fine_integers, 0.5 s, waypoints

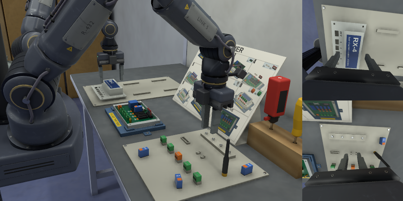R 497 -277 87, -1 0 -100, 14 -99 -1, 28. L 372 327 66, 0 0 -100, 100 1 0, 80. Base. Camera 82 -869 443, 35 86 -37, 93 -37 0
49697,-27699,8699,-31294,-2193,106,2768,37232,32704,6583,22115,22310,-38,7992,0,0,0

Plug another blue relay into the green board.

53702,-38998,8041,-31230,-2899,27,2768,37237,32674,6582,22119,22312,-37,7992,19,6,-2
